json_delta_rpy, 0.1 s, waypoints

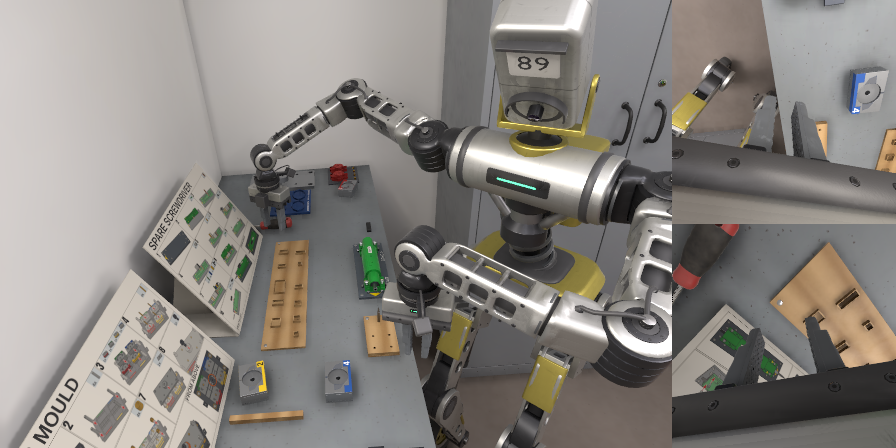R 211 -641 84, -1 0 -100, -25 97 0, 44. L 389 -18 151, 0 0 -100, 43 -90 0, 18. Base. Camera 862 298 758, -59 -62 -52, -69 72 -7

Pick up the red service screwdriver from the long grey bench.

{"right": {"position": {"x": -13.7, "y": -42.5, "z": -0.1}, "rotation": {"roll": -0.4, "pitch": 0.1, "yaw": -23.0}}, "left": {"position": {"x": -0.1, "y": 0.7, "z": 0.0}, "rotation": {"roll": -0.1, "pitch": -0.1, "yaw": -0.2}}}
